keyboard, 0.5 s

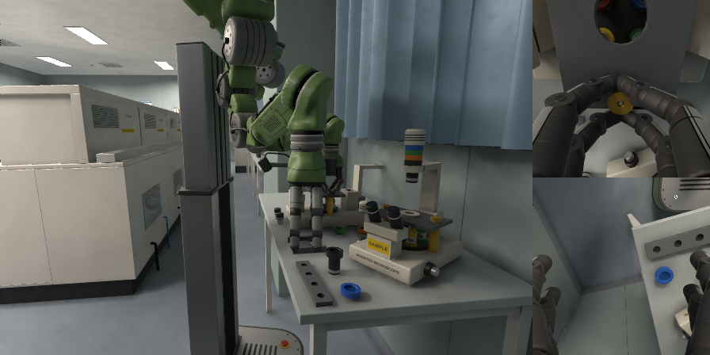R 73 189 513, 0 100 0, 14 0 99, 126, tips 18 -74 147, 18 74 147, -18 74 147, -18 -74 147. L 251 245 1086, 0 100 0, 100 0 9, 0, tips 19 2 145, 18 -8 147, -18 -4 146, -18 5 147. Base. Camera 1195, 0 17 99, 100 2 0

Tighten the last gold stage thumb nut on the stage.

L> w1 e62
